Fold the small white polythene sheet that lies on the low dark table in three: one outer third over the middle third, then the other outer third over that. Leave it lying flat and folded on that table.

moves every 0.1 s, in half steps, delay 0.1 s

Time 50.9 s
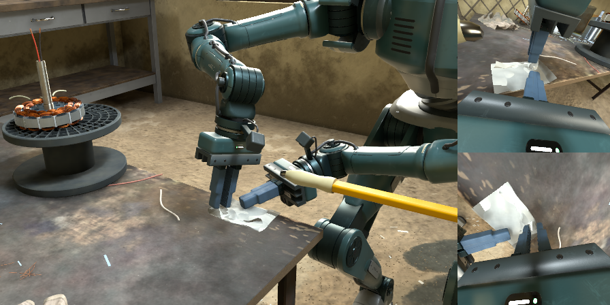C522 R493599433481597485421476444014e486540514 L503601442412519457456500590000e602568415

R496516506502490496500
R493512507502484496500
R491508509504480496500
R491506511504476496500
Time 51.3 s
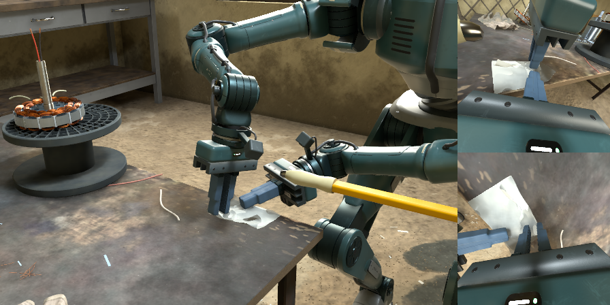C522 R492603435483598486425478437014e487541515 L503601442412519457456501590000e602568415

R489506513506474495500
R489506515509474493500
R489506513508476495500
R491506511506484497500
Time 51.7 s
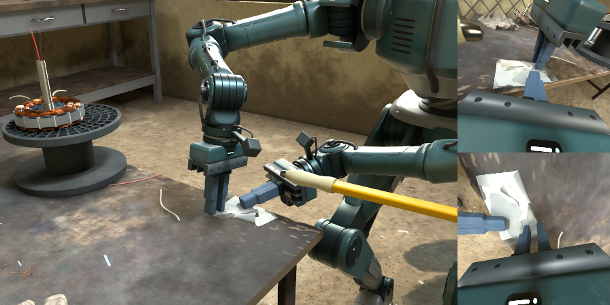C522 R490603437490599487438484424014e486540518 L503601442412519457456500590000e602568415

R493506509504492496500
hold
hold
hold
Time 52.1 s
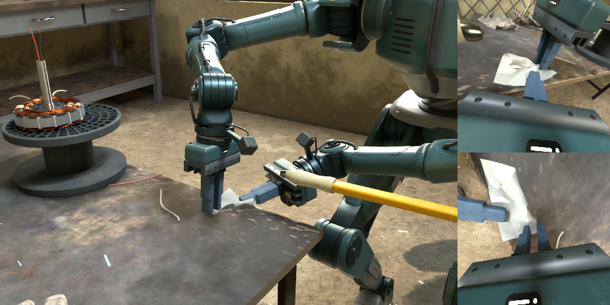C522 R489603438494599489444488418014e486539518 L503601442412519457456500590000e602568415

hold
hold
hold
hold
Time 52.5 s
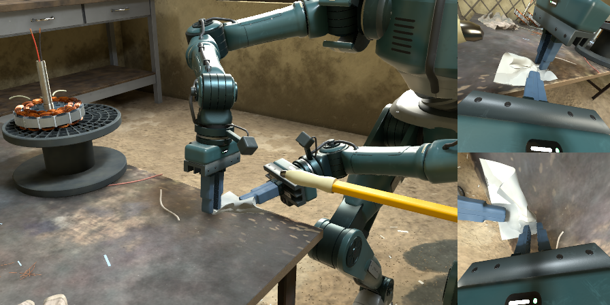C522 R489603438494599489444488418014e486539518 L503601442412519457456500590000e602568415

hold
hold
R498502500
R498496498502500500506
R499480494
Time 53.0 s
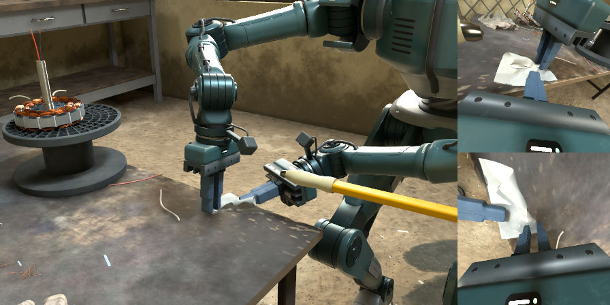C522 R489603438494599490444488418014e486539518 L503601442412519457456500590000e602568415

R501462492504500498528
R521458488513502493500
R544464482519504488540e503484446
R556478473519506486532e507490434
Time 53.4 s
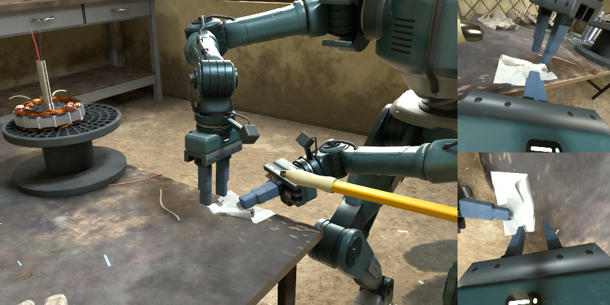C522 R492596436497600496443495418042e486538514 L503601442412519456456501590000e602568415

R553488468515506489525
R538496475509502493500
R517500487
R504502496 L500504500
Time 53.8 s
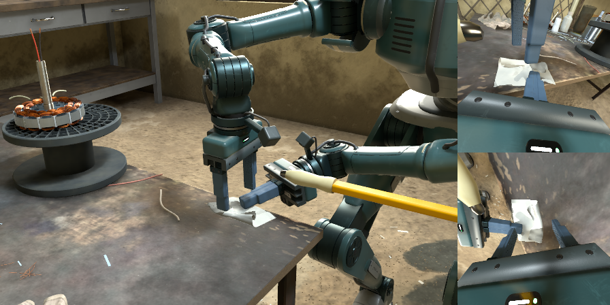C522 R501593431505600506441507420072e488537502 L503601442412519456456500590000e602568415

hold
hold
hold
R498500506500506502483 L504494500
R497500512498510504468 L508484503
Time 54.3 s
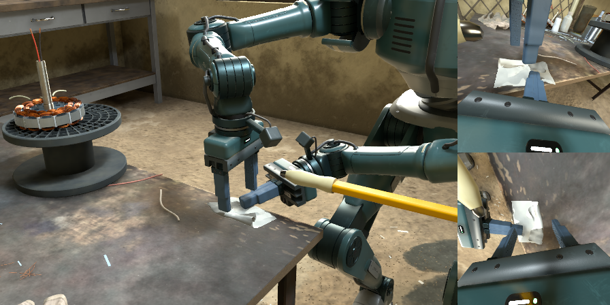C522 R502594431505600505441507420072e488537502 L503601442412519456456501590000e602568415

R497500514496512504500 L521478510502502496500
R497500514496512502463 L539480519505504492500
R499500516496510502500 L548482524505508488500e515490469
R499500518496510504468 L552486528505512484500e515486467
